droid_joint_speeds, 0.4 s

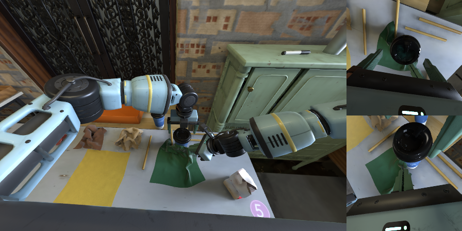R joints 121 32 -137 117 25 -19 70, 450 -69 120, 31 57 -76, 88 -47 1, 2. L joints 112 5 -105 76 96 -77 73, 508 -20 178, 0 1 -100, 5 -100 -1, 110. Torso joints 460. Base. Head 3 45. Camera 161 4 629, 71 4 -71, 5 -100 0

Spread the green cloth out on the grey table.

[0.00, 0.00, 0.00, 0.00, 0.00, 0.00, 0.00, 1.00, -0.09, -0.04, -0.03, -0.10, -0.05, 0.05, -0.04, 0.00, 0.000, 0.000, 0.000, 0.000, 0.00, 0.00]
